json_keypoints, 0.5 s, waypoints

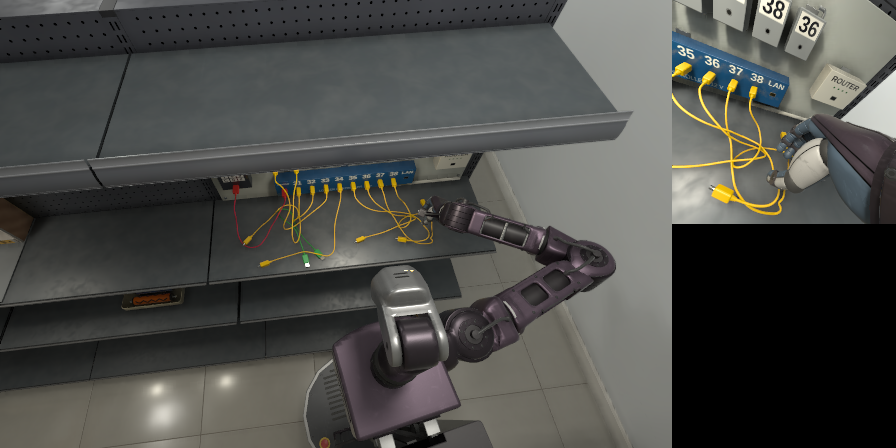R 427 -290 1154, 12 24 -96, 86 -51 -2, 25, tips 13 21 105, 18 58 105, 3 58 105, -10 59 102, -23 60 92. Base. Camera 4 100 2001, 48 -13 -87, -28 -96 -1
{"arm": {"points": [413.2, -318.4, 1270.0, 407.9, -278.4, 1154.8, 446.3, -301.4, 1153.7], "thumb": [12.5, 20.7, 104.8], "index": [18.0, 58.1, 105.2], "middle": [3.4, 58.0, 105.4], "ring": [-10.5, 59.0, 102.1], "little": [-23.2, 60.2, 91.9]}, "base": [0.0, 0.0, 0.000]}

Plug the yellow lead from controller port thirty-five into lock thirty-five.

{"arm": {"points": [408.9, -283.2, 1220.3, 392.7, -239.6, 1107.4, 432.5, -260.2, 1102.7], "thumb": [12.6, 20.0, 104.8], "index": [17.3, 57.9, 105.9], "middle": [3.4, 58.0, 105.5], "ring": [-10.5, 58.9, 102.0], "little": [-23.3, 59.8, 91.9]}, "base": [-0.1, -0.2, 0.000]}
